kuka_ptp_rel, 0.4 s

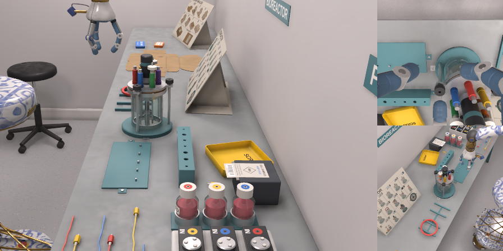R joints -9 12 13 105 -3 63 -45, 442 139 316, 0 0 -100, 38 92 0, 53, tips 0 -35 146, 30 17 146, -30 17 146. Torso joints 578. Base. Camera 834 -1207 668, -7 91 -41, 100 9 3

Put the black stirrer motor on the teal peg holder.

PTP_REL {A1 0.05, A2 -0.29, A3 0.00, A4 0.27, A5 0.07, A6 -0.06, A7 -0.06}
GRIP(55.1)
SET_base({forward 64.7, left 44.6, turn_left 0.00})
